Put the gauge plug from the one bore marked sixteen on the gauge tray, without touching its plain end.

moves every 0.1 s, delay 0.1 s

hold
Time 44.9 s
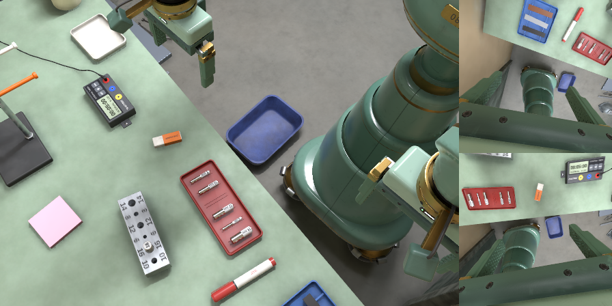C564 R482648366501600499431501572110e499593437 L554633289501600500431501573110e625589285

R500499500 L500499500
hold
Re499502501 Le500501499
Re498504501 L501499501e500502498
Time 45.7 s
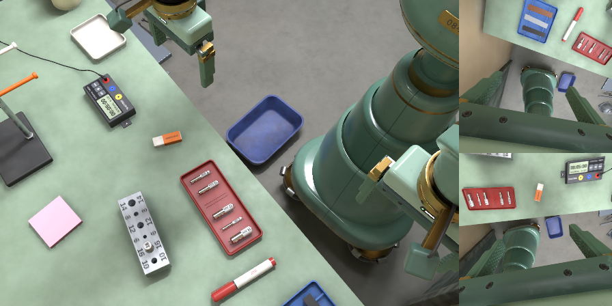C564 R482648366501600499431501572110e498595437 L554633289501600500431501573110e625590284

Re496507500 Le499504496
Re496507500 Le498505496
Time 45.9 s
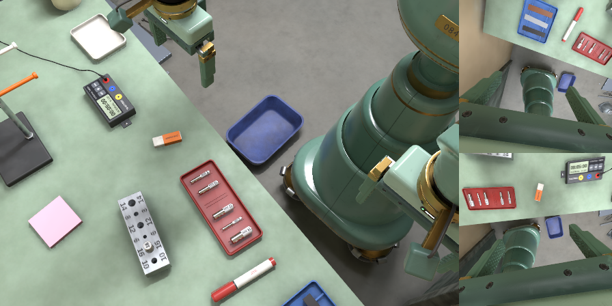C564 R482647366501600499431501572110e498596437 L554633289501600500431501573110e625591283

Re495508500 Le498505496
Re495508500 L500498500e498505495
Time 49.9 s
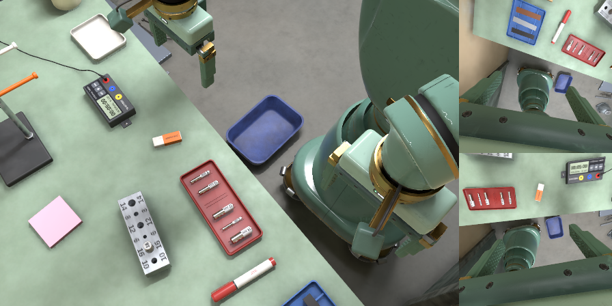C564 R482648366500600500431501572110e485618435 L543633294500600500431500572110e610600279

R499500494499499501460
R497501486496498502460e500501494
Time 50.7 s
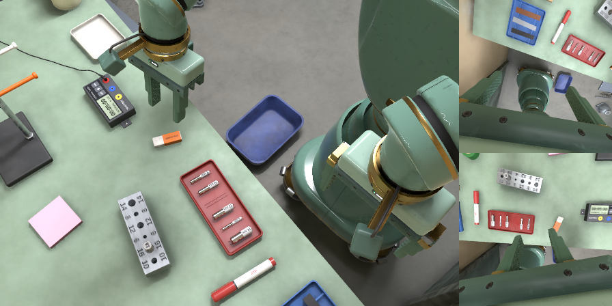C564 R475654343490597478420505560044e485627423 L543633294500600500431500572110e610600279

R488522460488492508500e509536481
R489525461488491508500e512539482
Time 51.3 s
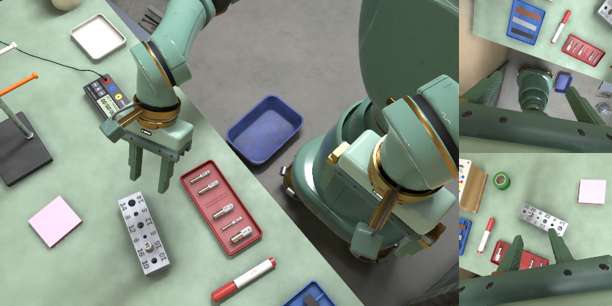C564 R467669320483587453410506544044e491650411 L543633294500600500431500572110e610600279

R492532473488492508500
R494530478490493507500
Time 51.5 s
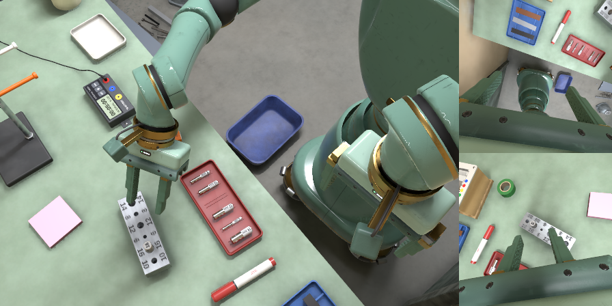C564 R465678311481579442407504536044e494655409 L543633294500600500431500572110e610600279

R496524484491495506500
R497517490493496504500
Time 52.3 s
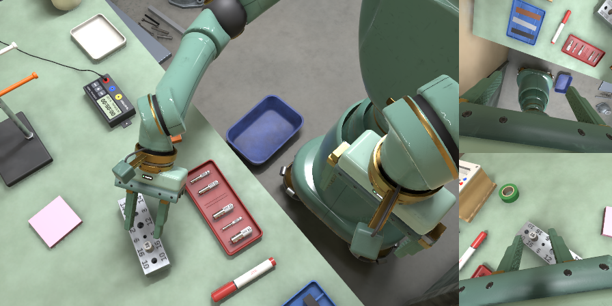C564 R463688304480571432404500528044e498664409 L543633294500600500431500572110e610600279

R503511498
R503515496
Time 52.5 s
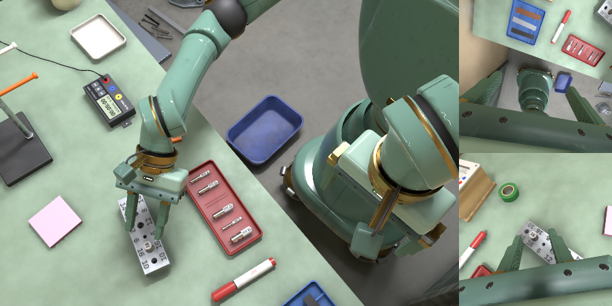C564 R463689304480571432404500528044e498664409 L543633294500600500431500572110e610600279

R503517495
R502516495
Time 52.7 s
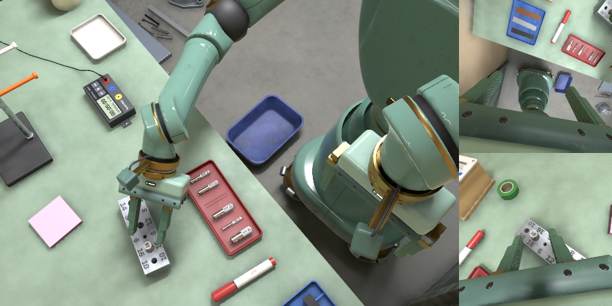C564 R464694303480571432404500528044e499665408 L543633294501600500431500572110e610600279

R501512495
R500508496
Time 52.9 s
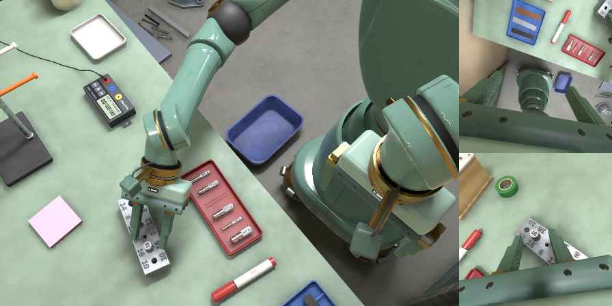C564 R464697302480571432404501528044e500666407 L543633294501600500431500572110e610600279

R500504497
R501501499
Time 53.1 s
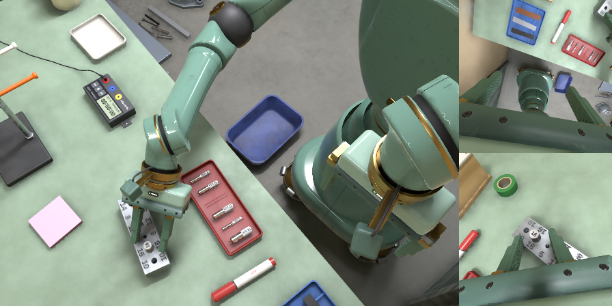C564 R464699301480571432404501528044e501667406 L543633294501600500431500572110e610600279

hold
R500500501
hold
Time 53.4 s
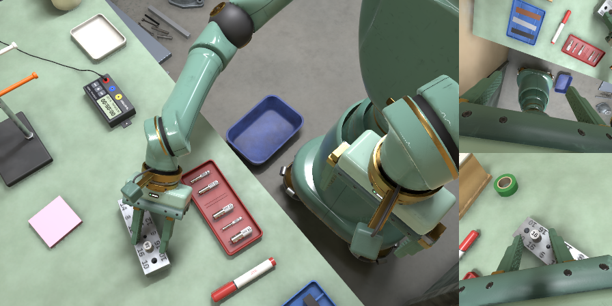C564 R464699301480570432404500528044e501667405 L543633294500600500431500572110e610600279

R500499500500500500460
R500499500500500500460
R501499500500500500468
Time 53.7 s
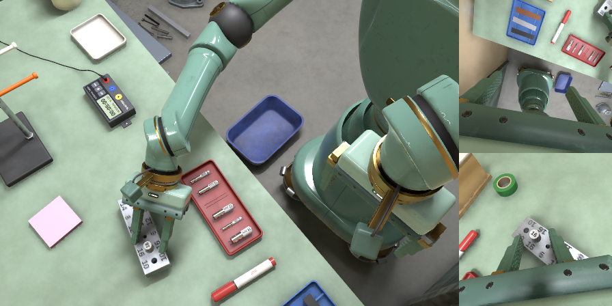C564 R464699301480571432404500528032e501667405 L543633294501600500431500572110e610600279

hold
hold
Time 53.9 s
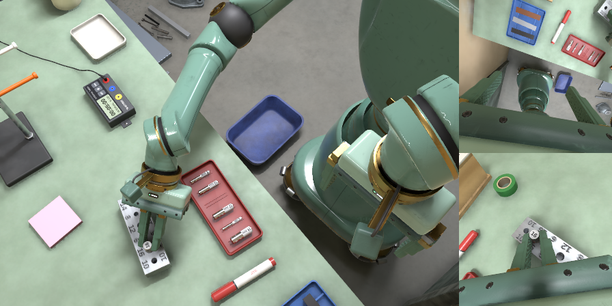C564 R464699301480571432404500529015e501667405 L543633294501600500431500572110e610600279

R501496501
R500493501
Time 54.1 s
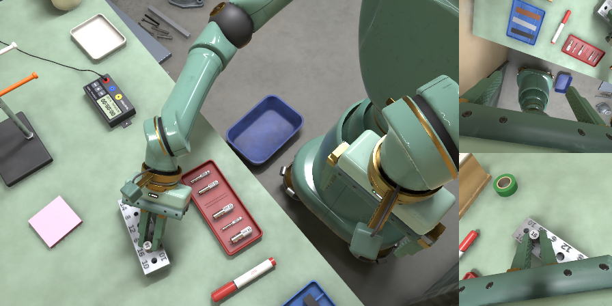C564 R464699301480571432404500529015e501667405 L543633294501600500431500572110e610600279

R500487501
R501483501
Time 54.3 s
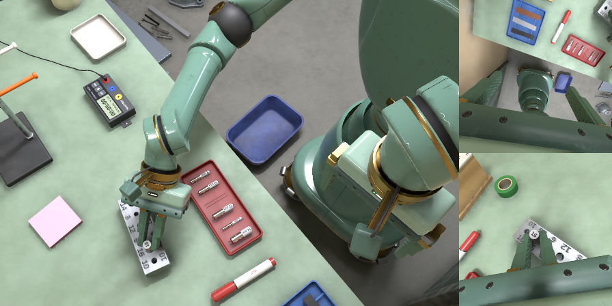C564 R464697301480571432404501528015e501666405 L543633294501600500431500572110e610600279

R503480502502497503500
R504480503504494505500
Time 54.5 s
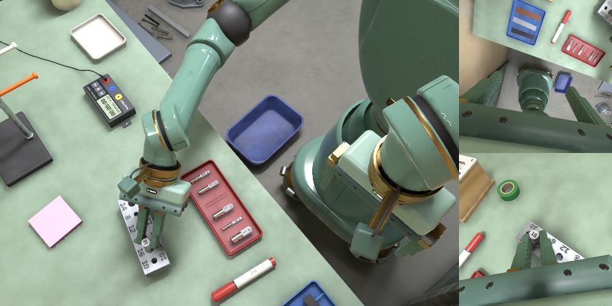C564 R464693301480571432404500528015e500665405 L543633294501600500431500572110e610600279

R506484505506491508500
R507490507508488510500
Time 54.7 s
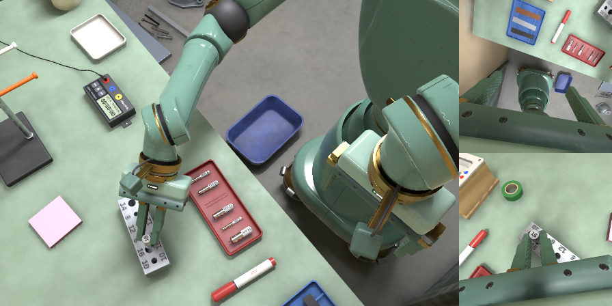C564 R465689302480572434403494522015e499663405 L543633294501600500431500572110e610600279

R508493507508487510500
R509494507508487510500
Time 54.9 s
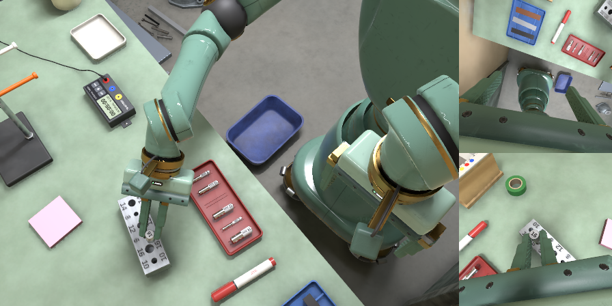C564 R466687303481575436402485512015e498662406 L543633294501600500431500572110e610600279

R509495507508488510500
R509496507508488510500
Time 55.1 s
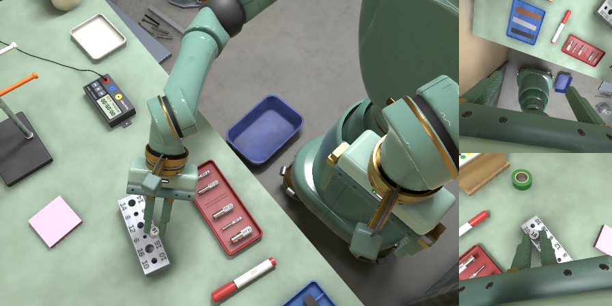C564 R469686305481577439403476501015e497660407 L543633294501600500431500572110e610600279

R510497508508487511500
R510497508508487511500
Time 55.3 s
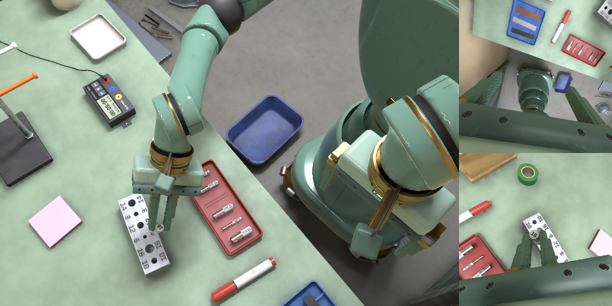C564 R471686306480579442406469490015e496659407 L543633294501600500431500572110e610600279

R510498508508488510500
R509498507508488510500
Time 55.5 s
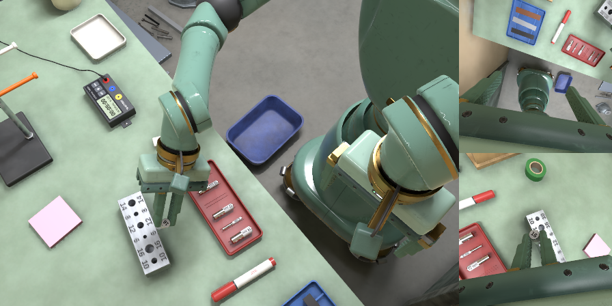C564 R473685308479581445410462479015e495658408 L543633294501600500431500572110e610600279

R509498507508488511500
R510499508508488510500
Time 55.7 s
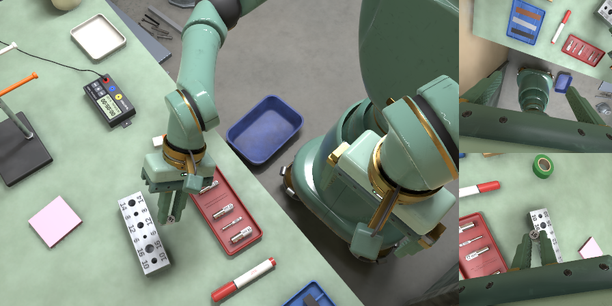C564 R475685310477582448416456468015e495658408 L543633294501600500431500572110e610600279

R510500508509487510500
R509499508509487511500
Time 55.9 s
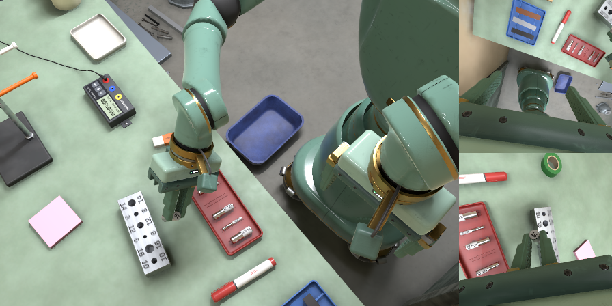C564 R477685311475583451423452457015e494657409 L543633294501600500431500572110e610600279

R509499508508488511500
R510500508508488510500
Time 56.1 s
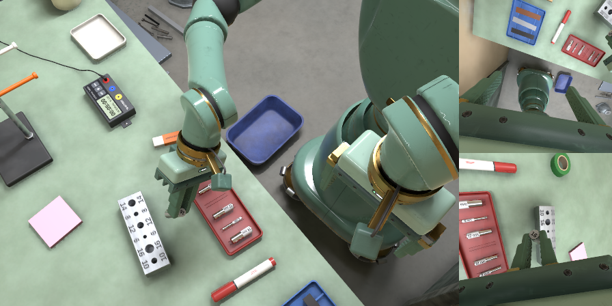C564 R479685313472584454433449447015e494656409 L543633294501600500431500572110e610600279

R510501508508488510500
R510501508508488510500
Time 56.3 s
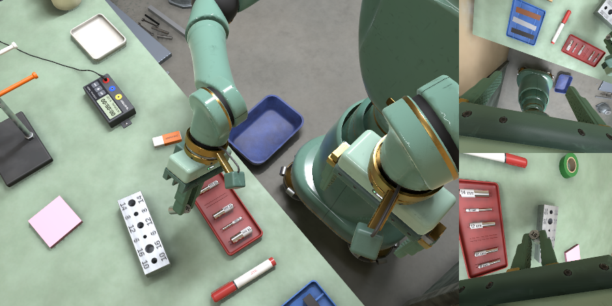C564 R481686315470585456442447438015e494655409 L543633294501600500431500572110e610600279

R509501507508488510500
R509502507508487511500
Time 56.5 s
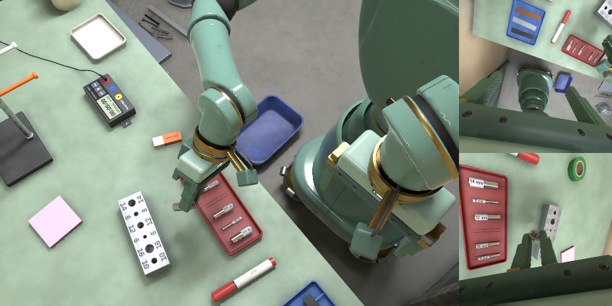C564 R483686317467585458453447430015e493655410 L543633294501600500431500572110e610600279

R510502508508487511500
R509502508508488510500
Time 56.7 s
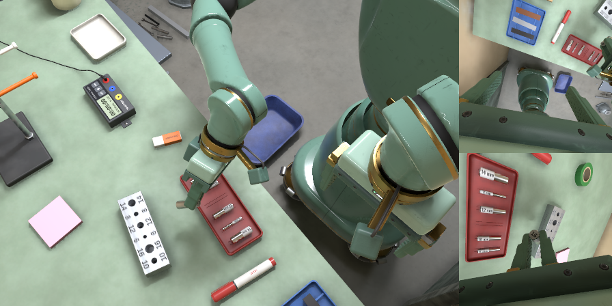C564 R485687318464584460465448422015e493655410 L543633294501600500431500572110e610600279

R509502507508488510500
R509503507508488511500
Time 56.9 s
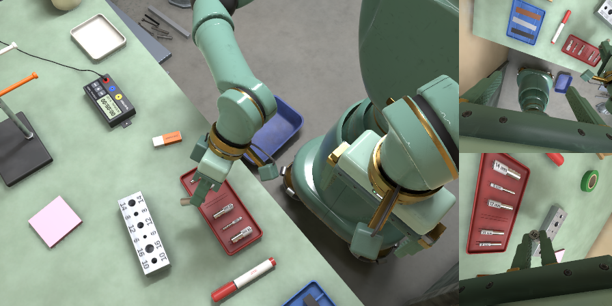C564 R487687320461584462477451416015e493655411 L543633294501600500431500572110e610600279

R509504507508488511500
R509505507508488510500
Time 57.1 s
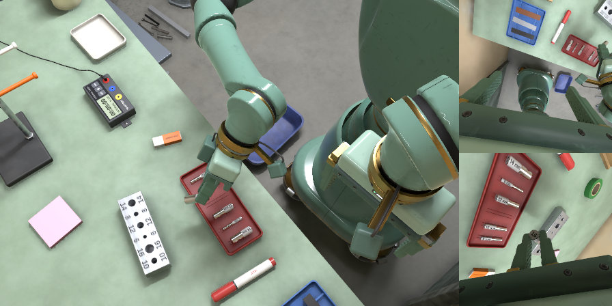C564 R489688321457582463489454412015e493654411 L543633294501600500431500572110e610600279

R508505507508488510500
R508506507509488511500
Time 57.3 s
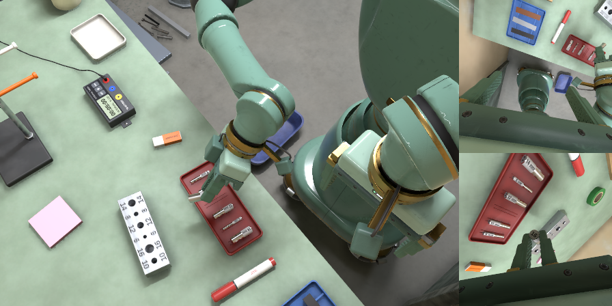C564 R490689322455582463498458409015e493655411 L543633294501600500431500572110e610600279

R508507507509488511500
R508507506508488510500
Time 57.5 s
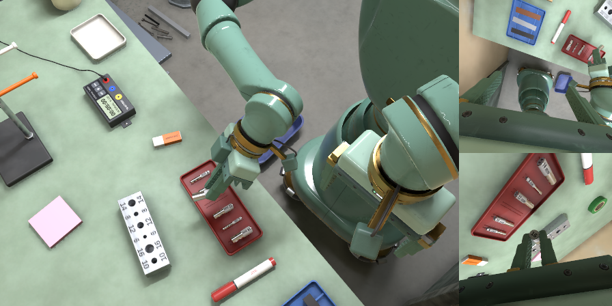C564 R492691324451580465513467407015e493655411 L543633294501600500431500572110e610600279

R507508505508487510500
R506508505508487510500
